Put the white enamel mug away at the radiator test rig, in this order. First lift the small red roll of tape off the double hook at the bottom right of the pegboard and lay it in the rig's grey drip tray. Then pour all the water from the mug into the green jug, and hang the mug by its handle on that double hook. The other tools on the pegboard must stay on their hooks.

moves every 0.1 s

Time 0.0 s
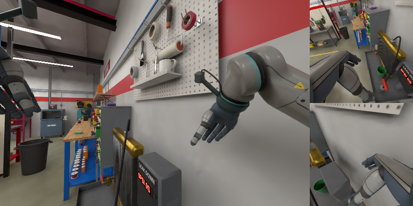C498 R535525337452585522554509584093t515490622i521603619m504605623r487605619l472602598e593542265 L432501311538589523568489428093t515510622i521397619m504395623r487394619l472398598e413532244 E498499

Rt500501500i500499500m500499500r500499500l500499500
R497496499501501501500t500512500i500489503m500488500r500488500l500492504 L501501501500501500500
R493490498502503501500i500490503 L503502502501503501500
R485481496505507502500t500511500m500489500r500490499 L505504505503506502500
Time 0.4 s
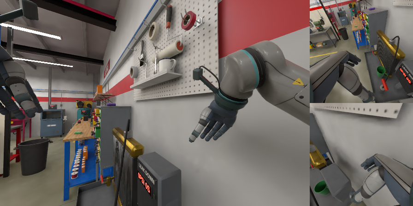C498 R533522337452584525557508582078t515501622i521594622m504594623r488594620l472594602e592541264 L433501312538590523566491426093t515510622i521397619m504395623r487394619l472398598e412532245 E498499

R477472495507511504500t500511500i500492502m500488500r500490500l500495502 L507505507504510502500
R472466493509512505500t500511500i500489501m500488500r500488500l501494502 L508507508505512502500
R472465493510513505500t500509500i500488501m500490500r500489500l501495502 L510507509505513502500
R477469493512512507500t500506500i500496500r500496500l500496502 L511507509506513503500
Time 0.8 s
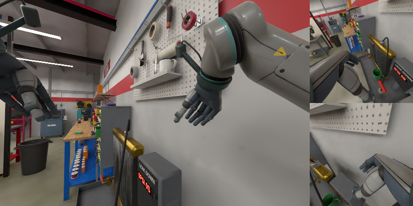C498 R521507335453575546571502571054t515513622i521582623m504581623r488581620l473588604e581533262 L437504316539589523552499415093t515510622i521397619m504395623r487394619l472398598e407537249 E498499

R485476494512511508500t500504500i500497500m500497500r500497500l500494502 L511507508506513503500
R492482495513510509500t500498500i500501500l500493502 L512505507506513503500e489514513
R495486495513509509500t501504499i500494500m500496499 L511504505507513503500e490514513
R496489496513508509500t500501500i500498500m500500499 L509504504507512503500
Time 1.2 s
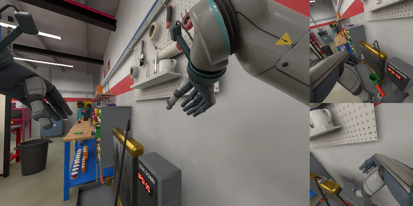C498 R518499333452558565580499560047t515516622i521579623m504578623r488579620l472581606e578531260 L442506318539589525535511407093t515510622i521397619m504395623r487394619l472398598e402542254 E498499

R496489496513508509500t500508499i500497500m500498500 L509504503507512503500
R497489496514508509500t501517496i500493499m500496499 L510503502508512503500
R498490496514508510500t500502499i500498499m500499500 L510503502508512504500
R501491496514507510500t500493501i500503500m500503500 L511504502508511504500
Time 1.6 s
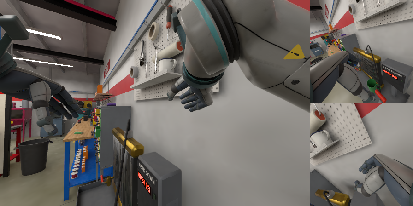C498 R516493332454536581587499550036t516524620i521575622m504576622r488579620l472581607e580532260 L446508320538588528517523404093t515510622i521397619m504395623r487394619l472398598e398547257 E498499

R505492497514506509500m500504501 L512504502509510503500
R508492498514506509500 L513503502511510502500
R508493498514506509500 L514503501511509503500
R508493498515505509500e509506503 L514504501511509503500e493514507
